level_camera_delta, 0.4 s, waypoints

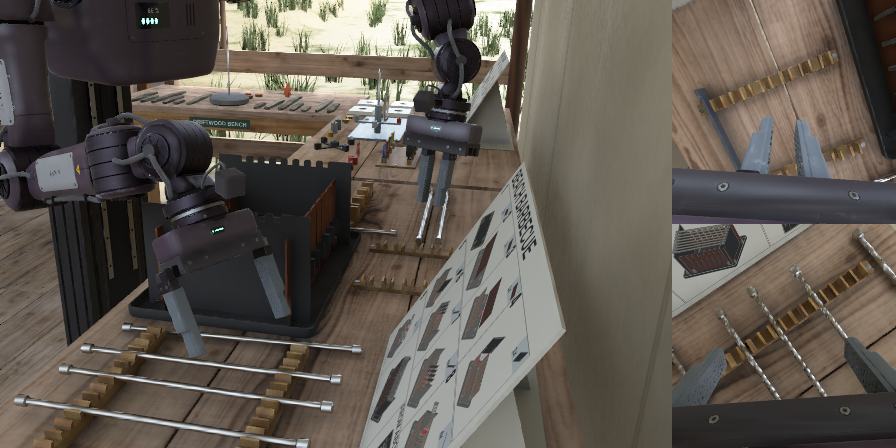R -100 354 639, 37 87 -33, -67 0 -74, 110. L 156 306 975, -13 98 -14, -78 -1 63, 20. Base. Camera 457, 1 34 94, 100 -2 0

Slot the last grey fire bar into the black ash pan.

R500500500 L616537519494447502500 B500500500
